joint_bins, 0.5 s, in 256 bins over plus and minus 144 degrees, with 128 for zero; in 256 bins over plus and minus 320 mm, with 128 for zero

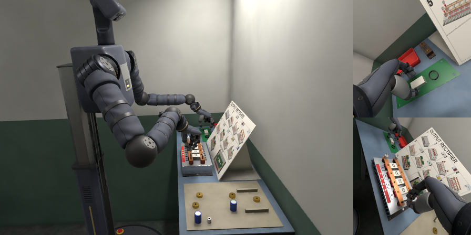R joints 38 39 -75 124 23 -63 41, 396 -35 983, 3 2 -100, 75 67 4, 4, tips 15 36 124, 24 54 126, 6 56 125, -10 42 56, -22 42 51. L joints 2 39 -2 88 38 -52 2, 515 433 898, 0 0 -100, -100 -3 0, 36, tips 15 -21 125, 24 -73 125, 6 -73 125, -10 -40 66, -22 -39 60. Torso joints 867. Base. Camera 369 -1039 1475, -3 95 -32, 100 2 -4

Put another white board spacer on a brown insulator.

127 128 127 126 127 130 128 0 128 128 128 128 128 128 128 128 128 128 128 128 128 128 128 128 128 128 128 128 128 128 96 128 128 128 128 128 128 128 128 128 128 128 128 128 128 128 128 128 128 128
